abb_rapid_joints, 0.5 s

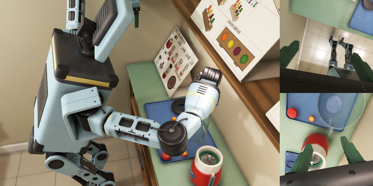R joints 120 46 -80 91 -87 104 -68, 542 -284 1043, 0 -1 -100, 92 40 0, 60. L joints 16 139 38 103 142 -95 37, 381 288 1252, 0 0 -100, 0 -100 0, 110. Torso joints 420. Base. Camera 48 -1000 1889, 20 73 -65, 96 -28 -1
T_ROB_R: MoveAbsJ [120.1,46.3,-80.2,90.6,-86.9,103.6,-68.5], vmax, fine, tool0;
T_ROB_R: g_MoveTo 59.7;
T_ROB_L: MoveAbsJ [15.9,139.2,37.5,103.0,142.2,-95.2,36.8], vmax, fine, tool0;
T_ROB_L: g_MoveTo 110.0;
Set_torso [419.8];
Set_base [0.0,0.0,0.0];

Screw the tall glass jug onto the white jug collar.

T_ROB_R: MoveAbsJ [115.8,36.3,-81.9,87.8,-90.5,98.6,-55.3], vmax, fine, tool0;
T_ROB_L: MoveAbsJ [16.0,139.2,37.6,103.0,142.3,-95.2,36.9], vmax, fine, tool0;
Set_base [-0.1,-0.1,0.0];
